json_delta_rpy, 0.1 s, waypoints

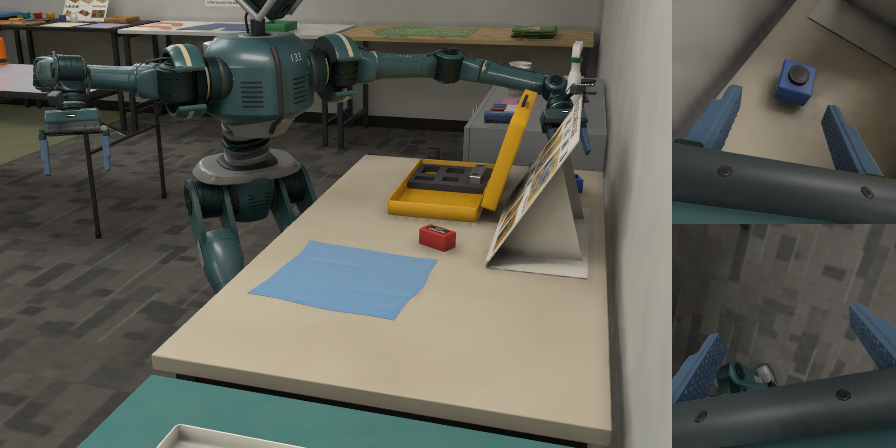R 259 -514 158, 37 -9 -93, -28 -96 -1, 110. L 467 680 89, 72 -31 -62, -40 -91 -1, 72. Base. Camera 1891 -746 598, -83 43 -35, 46 89 -1

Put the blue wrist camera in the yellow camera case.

{"right": {"position": {"x": 0.4, "y": 0.2, "z": -0.1}, "rotation": {"roll": 0.0, "pitch": -0.2, "yaw": 0.2}}, "left": {"position": {"x": 21.9, "y": -12.9, "z": -11.5}, "rotation": {"roll": 0.0, "pitch": 0.0, "yaw": 0.1}}, "base": {"forward": 0.1, "left": -0.4, "turn_left": 0.0}}
